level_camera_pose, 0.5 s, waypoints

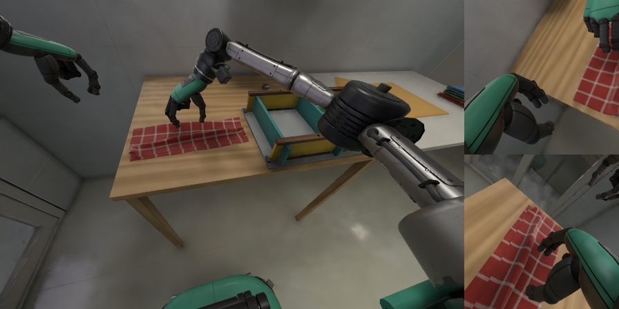R -114 312 397, 0 100 0, -96 0 -28, 60, tips 15 9 124, 24 84 126, 6 84 125, -10 40 66, -21 39 60. L -362 223 373, 0 100 0, -37 0 -93, 30, tips 15 -24 124, 24 -70 126, 6 -69 125, -10 -40 66, -21 -39 59. Base. Head -14 33. Camera 1152, 5 76 65, 100 -7 0
R472578349500600500404500472060t500500500i500500500m500500500r500500500l500500500 L410556343500600500463500407030t500500500i500500500m500500500r500500500l500500500 B500500500 E500500

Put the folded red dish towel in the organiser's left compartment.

R471589351499600501404500473060i500499500 L410556343500600500463500407031 E501500
